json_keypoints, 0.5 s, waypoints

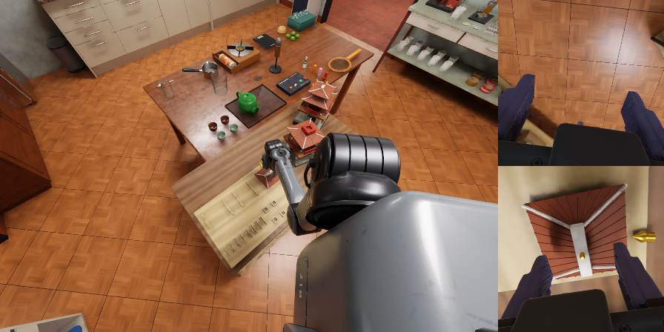R 153 -583 882, -1 0 -100, 76 -65 -1, 67. L 321 480 1068, 0 0 -100, 0 -100 0, 94. Base. Head -80 60. Camera 172 -65 1812, 9 -49 -87, -98 -18 0
{"right": {"points": [153.6, -583.8, 1001.9, 119.6, -555.2, 882.2, 186.0, -611.7, 881.6]}, "left": {"points": [320.7, 479.8, 1187.7, 320.7, 422.8, 1067.7, 320.7, 536.8, 1067.7]}, "base": [0.0, 0.0, 0.000], "head": [-1.390, 1.049]}

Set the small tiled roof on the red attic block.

{"right": {"points": [154.9, -583.7, 980.7, 135.1, -567.3, 860.9, 173.3, -599.9, 860.6]}, "left": {"points": [320.7, 479.8, 1187.8, 320.7, 422.8, 1067.8, 320.7, 536.8, 1067.8]}, "base": [-0.1, -0.1, 0.000], "head": [-1.388, 1.050]}
